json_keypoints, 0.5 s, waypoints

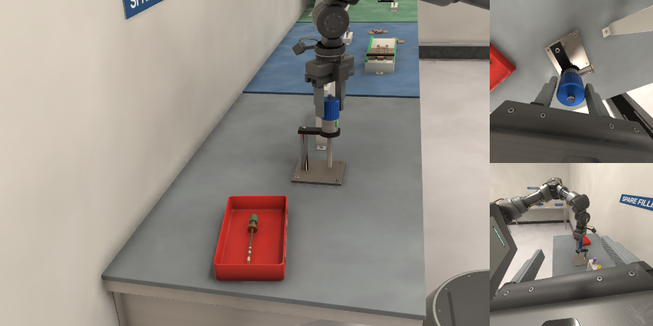R 396 -176 443, 21 97 -15, 96 -17 24, 110. L 541 191 173, 0 0 -100, -66 -75 0, 52. Camera 437 1433 662, 22 -87 -45, -97 -22 -6
{"right": {"points": [371.0, -292.2, 461.5, 333.5, -165.4, 427.6, 457.7, -186.9, 459.3]}, "left": {"points": [541.1, 191.5, 293.1, 517.2, 164.1, 173.1, 565.1, 218.6, 173.1]}}

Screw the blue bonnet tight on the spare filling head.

{"right": {"points": [371.2, -291.7, 461.6, 333.8, -164.9, 427.6, 458.0, -186.3, 459.4]}, "left": {"points": [540.7, 191.8, 291.9, 553.8, 157.7, 172.0, 528.0, 225.4, 171.8]}}
